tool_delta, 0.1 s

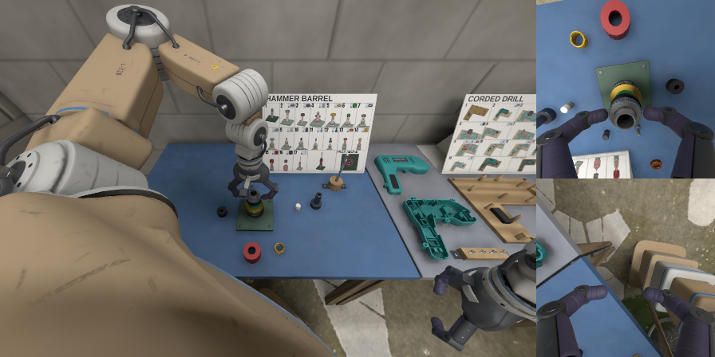R 335 442 50, 0 100 0, -58 0 -81, 46, tips 0 -32 130, 0 31 131. L -44 441 319, 0 100 0, -99 0 10, 45, tips 0 31 130, 0 -30 130. Base. Head 43 48. Camera 542, 0 74 67, 100 0 0

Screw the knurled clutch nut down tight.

R500500500500500500499t500500500i500500500 L501501499500500441486t500493500i500510500 E499500
